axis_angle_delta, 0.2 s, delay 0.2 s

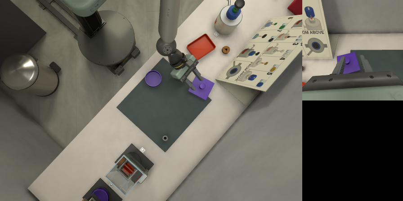R 701 13 100, 81 2 -58, 6 -100 5, 44. Camera 687 -253 1072, -8 8 -99, 74 67 -1

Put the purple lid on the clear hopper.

position: 0.0 2.8 -3.5; rotation: -0.47 -0.84 0.27 0.7
